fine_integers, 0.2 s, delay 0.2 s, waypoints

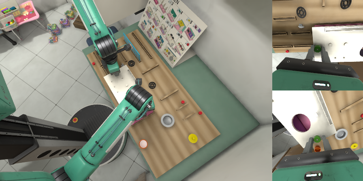R 394 -220 950, 1 -1 -100, 92 -39 1, 33. L 411 32 948, 0 0 -100, -29 -96 0, 24. Base. Camera 320 -348 1620, 16 32 -93, 81 -58 -6
39377,-22034,94973,26084,17318,23,3251,41149,3177,94775,31084,-4549,4,2444,0,0,0

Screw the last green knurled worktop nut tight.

39406,-22002,94967,15288,27375,68,3251,41175,3038,94805,29534,-10775,40,1860,37,29,10
